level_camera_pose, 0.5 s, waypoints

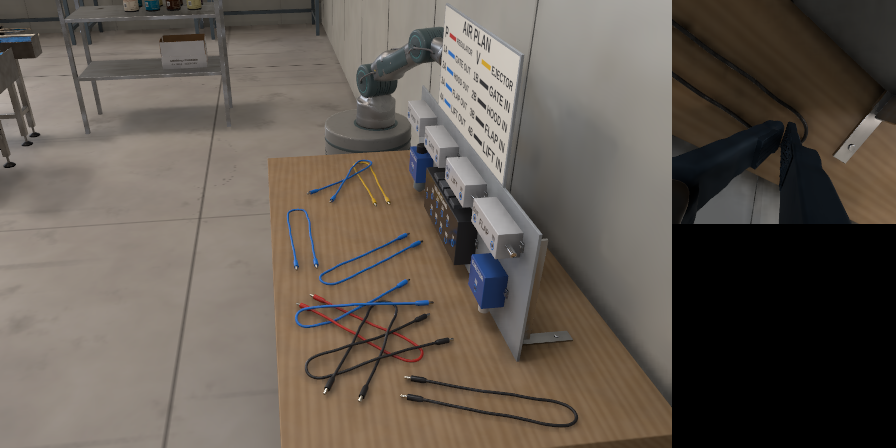R 415 821 1642, -9 99 6, -42 -9 90, 3. Base. Camera 1663, -1 50 87, 100 1 0
R604705660491599506458491590003 B500500500

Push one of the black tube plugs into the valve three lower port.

R604708659491599506457491590006
